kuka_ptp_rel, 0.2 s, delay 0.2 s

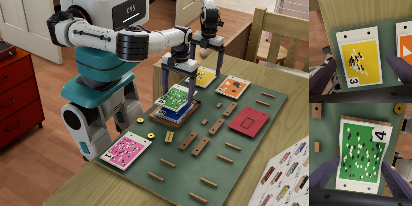R joints 99 10 -105 106 -86 74 5, 353 14 84, 0 0 -100, -100 1 0, 101. L joints 86 76 -99 129 -99 81 -36, 331 309 59, 0 0 -100, 100 -1 0, 119. Torso joints 377. Base. Camera 863 -970 844, -43 69 -58, 84 54 1

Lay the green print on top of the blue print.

R: PTP_REL {A1 -0.33, A2 -0.11, A3 -0.28, A4 -0.12, A5 -0.37, A6 -0.24, A7 0.06}
R: GRIP(99.8)
